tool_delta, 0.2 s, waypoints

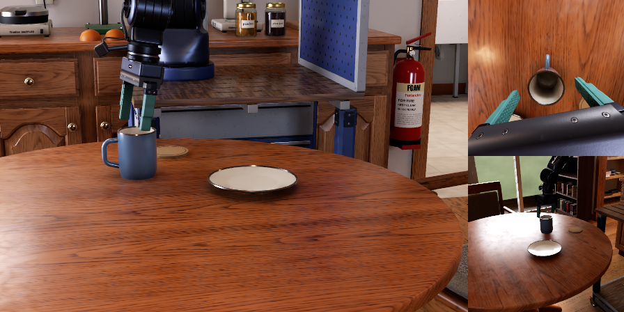R -203 327 1494, -15 99 -8, -47 0 88, 110. Camera 447, 0 26 97, 100 0 0

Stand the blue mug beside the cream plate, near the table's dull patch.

R490500559499501500500
